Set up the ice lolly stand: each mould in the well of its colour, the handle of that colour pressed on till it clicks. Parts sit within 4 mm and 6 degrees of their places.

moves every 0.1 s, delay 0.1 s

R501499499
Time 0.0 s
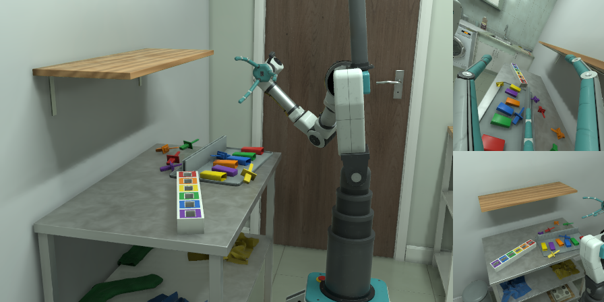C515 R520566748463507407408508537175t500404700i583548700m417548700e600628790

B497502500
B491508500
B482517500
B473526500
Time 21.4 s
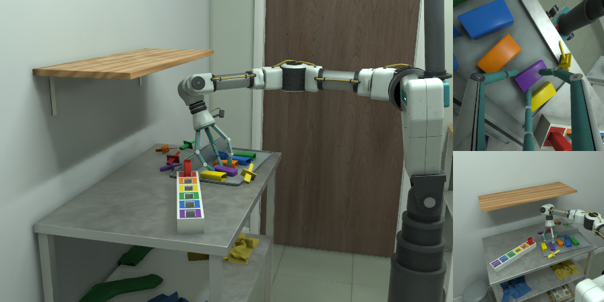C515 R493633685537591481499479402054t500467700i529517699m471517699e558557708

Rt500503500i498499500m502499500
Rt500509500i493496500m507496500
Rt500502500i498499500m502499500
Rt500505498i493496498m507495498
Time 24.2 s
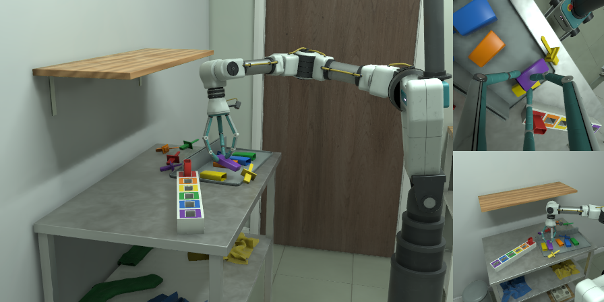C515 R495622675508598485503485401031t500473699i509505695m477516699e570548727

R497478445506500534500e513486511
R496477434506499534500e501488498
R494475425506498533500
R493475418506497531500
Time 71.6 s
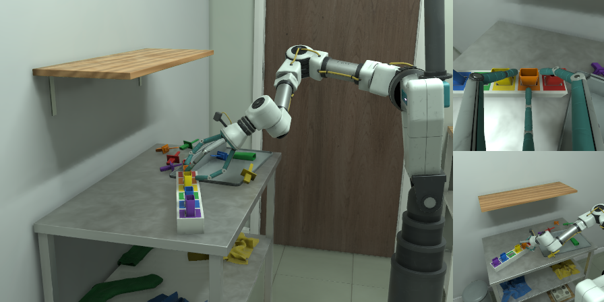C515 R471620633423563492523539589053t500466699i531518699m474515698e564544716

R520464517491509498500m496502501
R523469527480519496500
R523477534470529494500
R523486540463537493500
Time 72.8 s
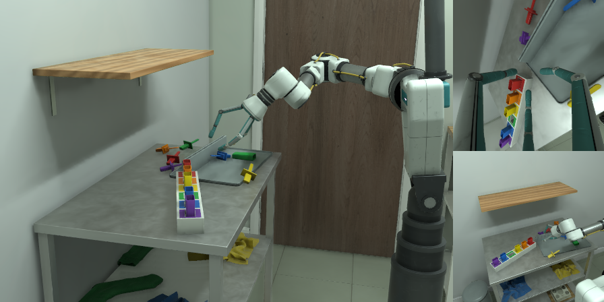C515 R493609673431572501568566469059t500464699i531518699m469518699e591553746

R533506565464548497500e558514529
R533507564464549498500e558511525
R533507563465549499500
R533509559466549500500
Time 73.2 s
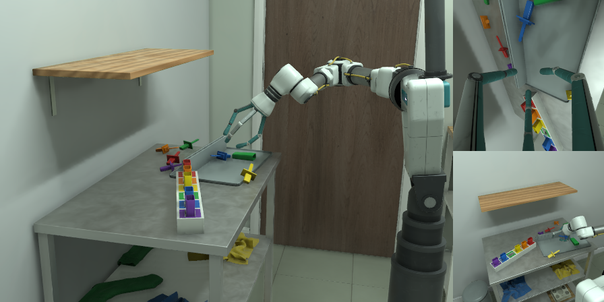C515 R503611694435576507540541418059t500464699i531518699m469517699e609558756

R532509557467550501500
R531510552468551502500
R529511547469551503500
R526512540471548504500
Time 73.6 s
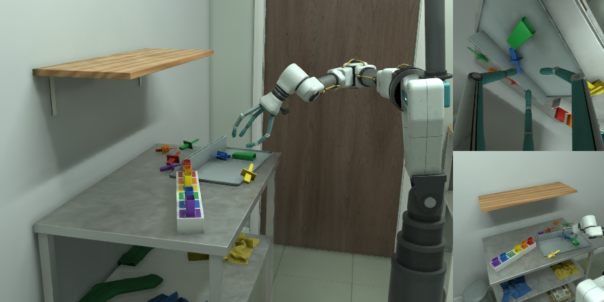C515 R513614712440579512490508401059t500464699i531518699m469517699e625561761

R522511534474545505500
R518511527478539505500
R515511522482534505500
R511514517487525504500
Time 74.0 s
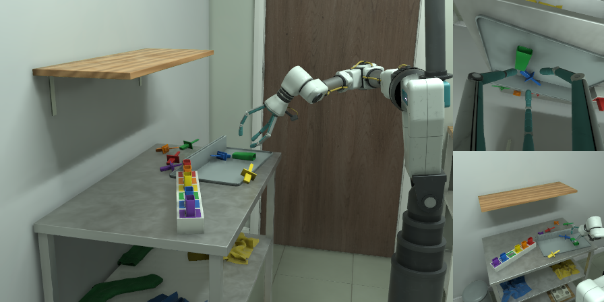C515 R520618723443580518446480418059t500464699i531518699m469517699e635562763

R508515512491518503500
R505512507
R502506503498505501500
hold
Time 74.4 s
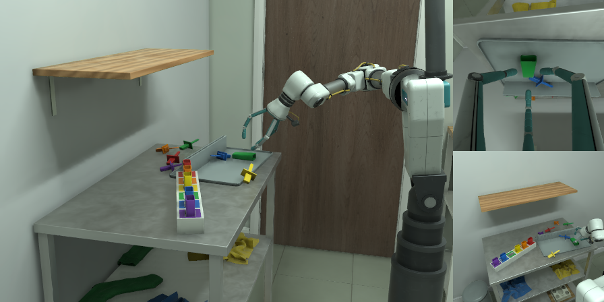C515 R522623728444580521433471432059t500464699i531518699m469517699e639564763

hold
R501499499
hold
R501500499
R499505499
R497511499
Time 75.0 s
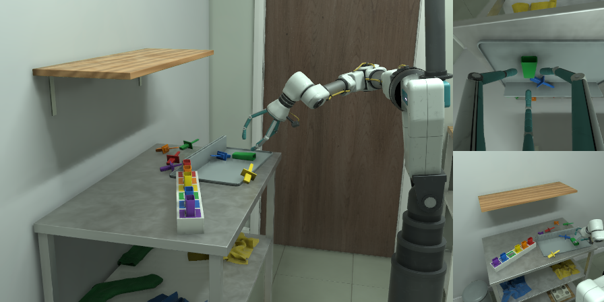C515 R522623728444580521432470433059t500464699i531518699m469517699e639564763

R496516500e498500500
R496517500e498500500
R497516500e499501500
R498514500
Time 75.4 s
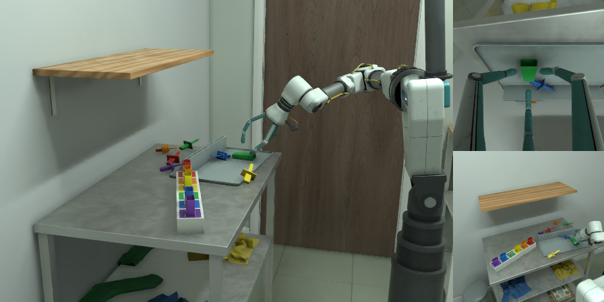C515 R521628728444580521432470433059t500464699i531518699m469517699e638564763

R498512499
R499509499
hold
hold
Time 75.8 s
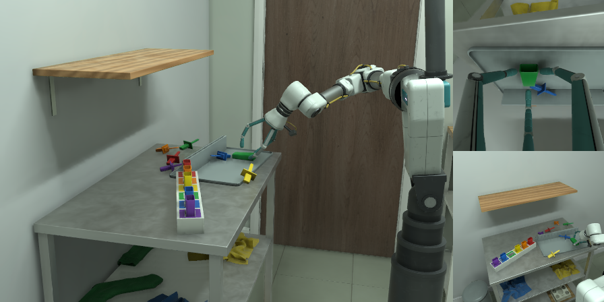C515 R520632728444580521432470433059t500464699i531518699m469517699e637565763

hold
Rt500502500i498499500m502499500
Rt500508500i493496500m507496500
Rt500511500i490494500m510494500
Rt500501500i499500500m501500500
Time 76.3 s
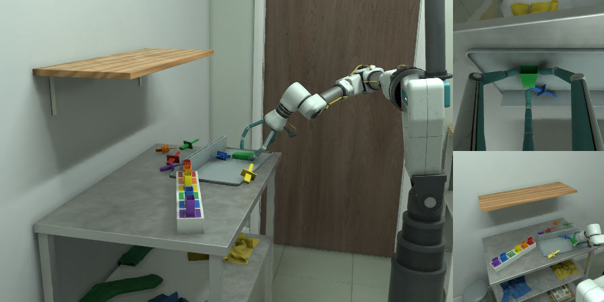C515 R520633728444580521432470433053t500468699i529516699m472516699e637565763

Rt500503499i495496498m504498498
Rt500508498i489492496m509495497
Rt500512497i485490496m514492496
R501494499i487490496
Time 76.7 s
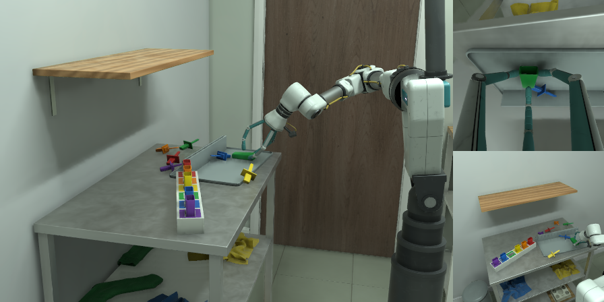C515 R520633728444580521432470433041t500471699i524515699m480511698e637565763

R502489498t500513497i487486496m507496498
R504482498i489484496
R505477497m502499500
R506475497
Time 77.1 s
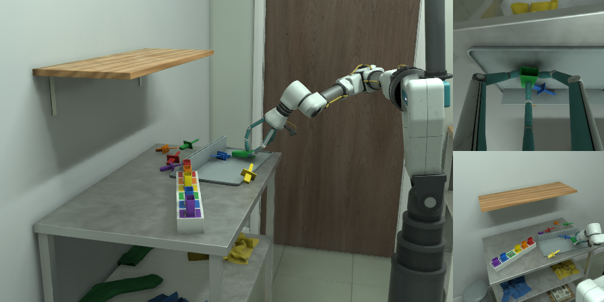C515 R520631728444580521432470433030t500473698i521517699m492505695e637565763

R505477498i490482496
R504483498
hold
hold
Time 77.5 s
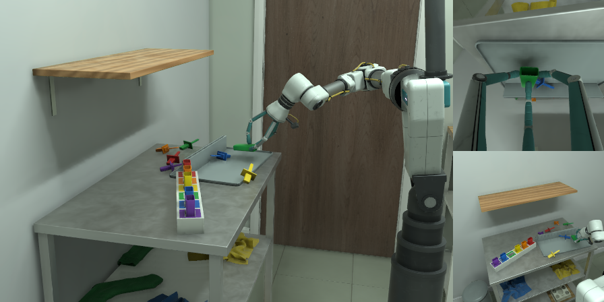C515 R522624728444580521432470433030t500473698i523516699m492505695e638563763

hold
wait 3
R500498498
hold
hold
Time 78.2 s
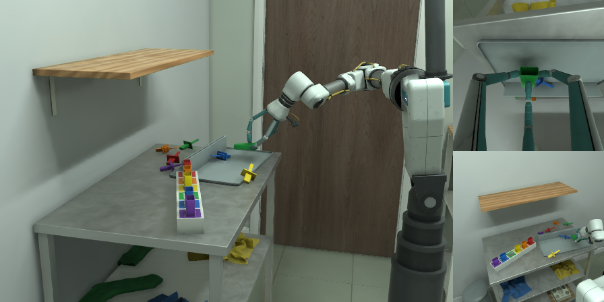C515 R522623728444580521432470433030t500473698i523516699m492505695e638563763

R501498499
R501498499i489482495
hold
hold
R499491493500498499500
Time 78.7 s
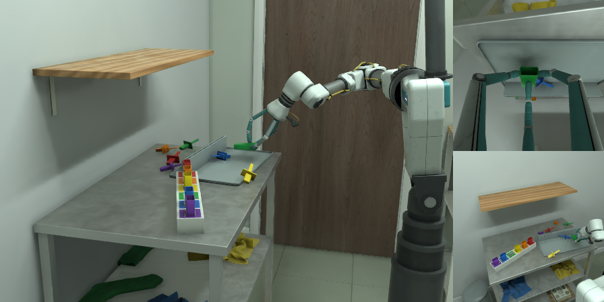C515 R522623728444580521432470433030t500473699i524515699m492505695e638563763

R497484486501494498500
R493479476503485496500
R491479469506475493500
R489481461509465491500
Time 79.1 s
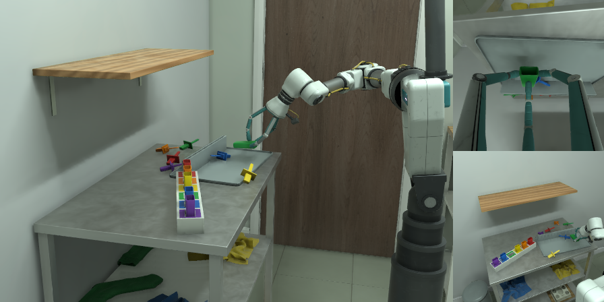C515 R521621726444581520434471431031t500473699i524515699m492505695e636562763

R487481453512457490500
R485482444514452491500e466488495
R483482435516449494500e458486491
R482483427518448496500
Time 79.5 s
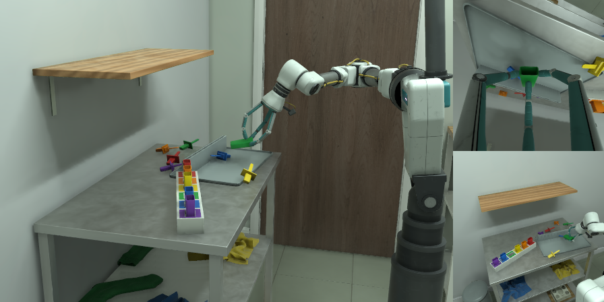C515 R517615711448585506468486406031t500473699i524515699m492505695e628560762

R481484422519448498500
R480486418520449501500
R479488417520451502500e438488473
R478489416520453504500e437486468
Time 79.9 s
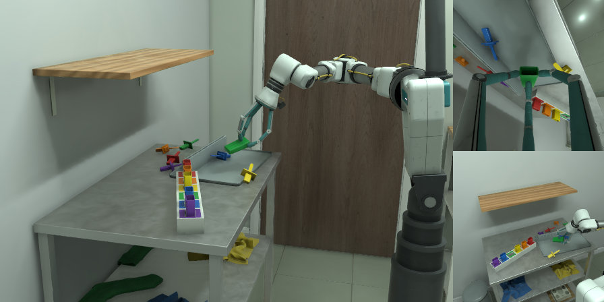C515 R511610687451587494522506403031t500473699i524515699m492505695e610556756

R478490416521455506500e437484462
R477492416522455508500
R476493416524455509500
R475494416526454510500
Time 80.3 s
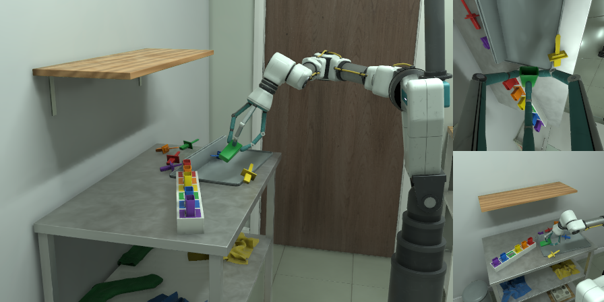C515 R504608661451586489564528429030t500473699i524515699m492505695e589551745

R473495417528454511500
R472497420530454513500e450482439
R472498424531454514500e457480439
R473499430532455515500
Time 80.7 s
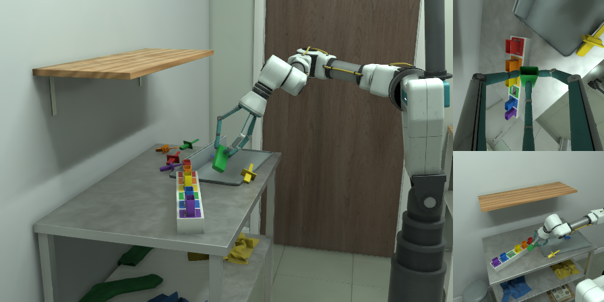C515 R495606636447584489584550478030t500473699i524515699m492505695e571546727

R474500437534456515500
R475501445535458516500
R476502452535459516500
R479502461534463516500
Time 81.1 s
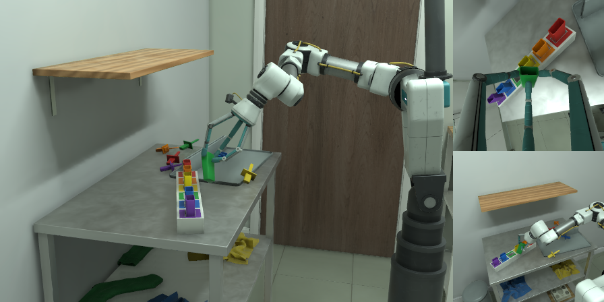C515 R486606615439579491572559537030t500473699i524515699m492505695e560539708

R482503468532467515500
R485504475529472513500
R487505479525477511500
R488506483519483509500
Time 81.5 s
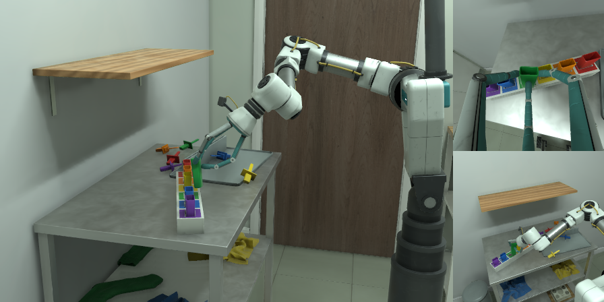C515 R479607605430571493541548578030t500473699i524515699m492505695e556535695

R490507487514488507500
R494506491508492504500
hold
hold
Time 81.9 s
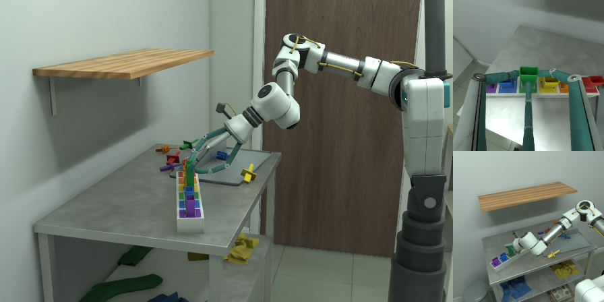C515 R475609601426567494525536590030t500473699i524515699m492505695e555533688

hold
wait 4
R501500500
hold
hold
